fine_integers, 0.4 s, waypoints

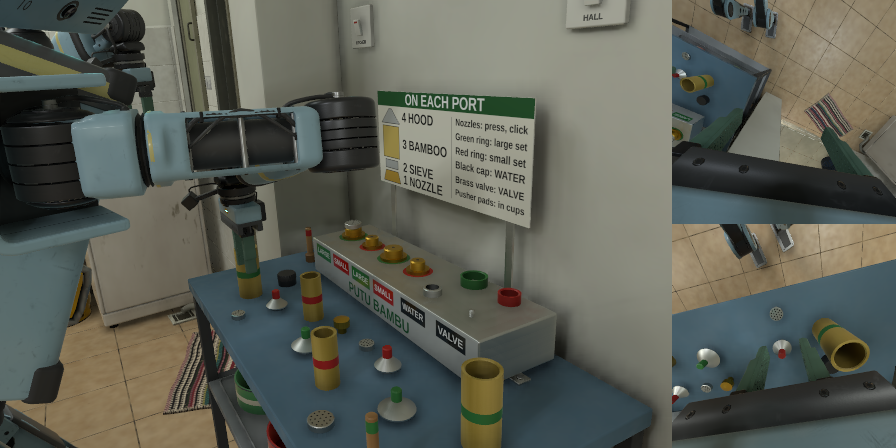R 377 -73 104, 1 0 -100, 24 97 0, 42. L 362 300 347, 0 1 -100, 0 100 1, 110. Base. Camera -90 -898 463, 61 73 -30, 75 -66 -7
37684,-7257,10402,3798,31108,-32,4245,36207,29990,34664,-24,31384,80,11000,0,0,0

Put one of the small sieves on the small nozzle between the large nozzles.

34512,-7108,4840,3790,31108,-31,4245,36240,29992,34639,-23,31382,89,11000,-7,-9,0
